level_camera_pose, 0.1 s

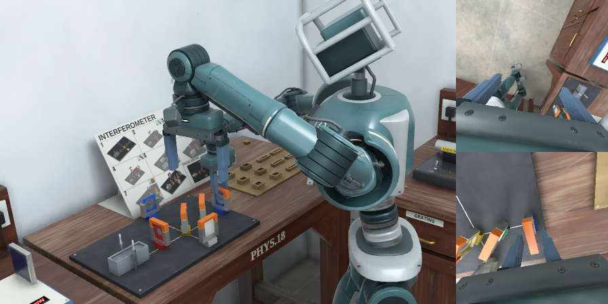R -82 867 1812, 0 100 0, 68 0 74, 33. L -91 495 1120, 0 100 -1, -82 0 57, 110. Base. Camera 1824, -2 38 92, 100 7 0
R480717703500600500568500574033 L477624530500600499418500557110 B500500500

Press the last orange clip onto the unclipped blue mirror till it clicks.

R483706706500600500568500574033
